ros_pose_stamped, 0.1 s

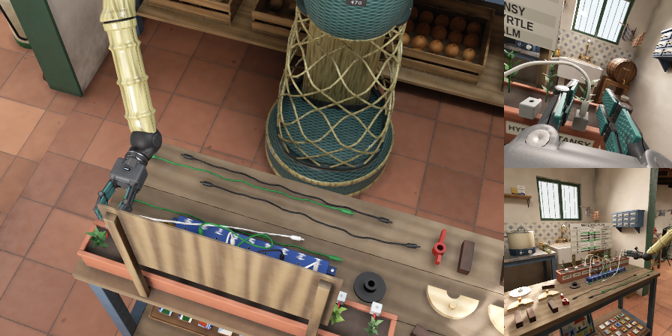R 932 -547 944, 99 -14 -3, -14 -99 -1, 44. Base. Camera 1556 -58 2308, -51 -10 -85, -18 98 0
pose: {position: {x: 0.9321, y: -0.5466, z: 0.9436}, orientation: {x: 0.716, y: -0.054, z: 0.694, w: 0.048}}
gripper: {position: 0.0439}
base: {forward: 0.0000, left: 0.0000, turn_left: 0.000}

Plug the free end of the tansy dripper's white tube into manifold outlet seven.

pose: {position: {x: 0.9173, y: -0.5437, z: 0.9438}, orientation: {x: 0.716, y: -0.054, z: 0.694, w: 0.048}}
